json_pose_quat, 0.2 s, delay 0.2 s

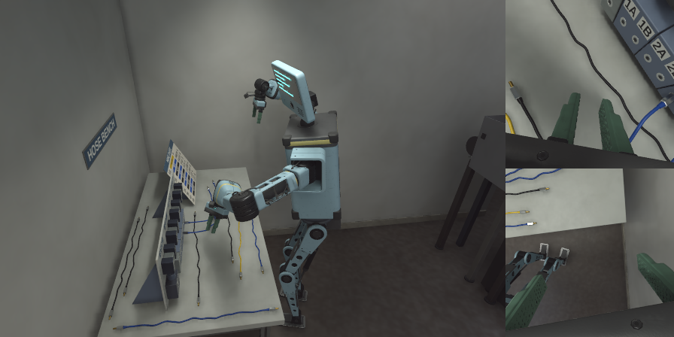R 356 -365 429, 14 7 -99, 44 -90 0, 110. L 418 371 123, 20 48 -86, 92 -38 0, 25. Base. Camera -14 1429 1085, 19 -85 -49, -98 -22 1
{"right": {"position": [0.356, -0.365, 0.429], "rotation": [0.017, -0.971, -0.227, -0.075], "gripper": 0.110}, "left": {"position": [0.418, 0.371, 0.123], "rotation": [0.149, -0.801, -0.536, -0.223], "gripper": 0.025}, "base": [0.000, 0.000, 0.000]}

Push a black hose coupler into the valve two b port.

{"left": {"position": [0.350, 0.389, 0.103], "rotation": [0.195, -0.656, -0.707, -0.179]}}
